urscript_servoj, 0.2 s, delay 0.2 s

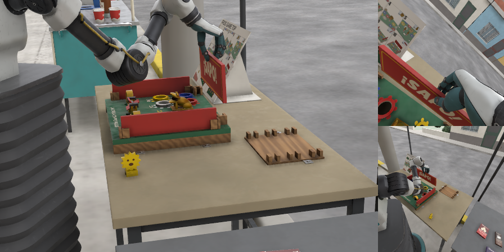R joints 35 21 87 -11 -96 44, 540 -452 226, 1 -2 -100, 56 -83 2, 7, tips 16 35 125, 21 58 126, 4 57 126, -12 56 121, -27 54 110. Torso joints 424. Base. Camera -1233 -1016 600, 89 33 -31, 33 -94 -4
servoj([0.6037, 0.3595, 1.5228, -0.1919, -1.6789, 0.7649])
rq_move(236)
set_thumb([0.016, 0.035, 0.125])
set_index([0.021, 0.058, 0.126])
set_middle([0.004, 0.057, 0.126])
set_ring([-0.012, 0.056, 0.121])
set_little([-0.027, 0.054, 0.110])
set_torso([0.424])
set_base([0.000, 0.000, 0.0000])

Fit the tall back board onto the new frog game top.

servoj([0.5825, 0.3045, 1.4796, -0.2414, -1.6167, 0.7847])
rq_move(255)
set_thumb([0.014, 0.049, 0.120])
set_index([0.021, 0.049, 0.123])
set_middle([0.004, 0.052, 0.123])
set_ring([-0.012, 0.057, 0.121])
set_little([-0.027, 0.053, 0.109])
set_base([0.000, 0.000, 0.0002])
